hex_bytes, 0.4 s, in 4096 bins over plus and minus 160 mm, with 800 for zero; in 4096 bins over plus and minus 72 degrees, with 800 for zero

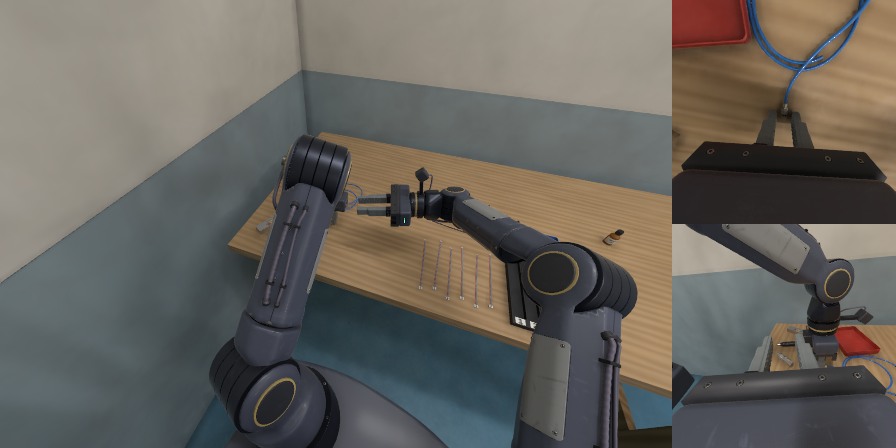R 69 464 496, -98 15 15, 15 0 99, 32. L -21 631 601, 1 100 3, 97 0 -26, 21. Camera 644, 0 73 68, 100 0 0

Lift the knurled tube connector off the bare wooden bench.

800800800800800800B5A7FE7FD80580380C800FFF
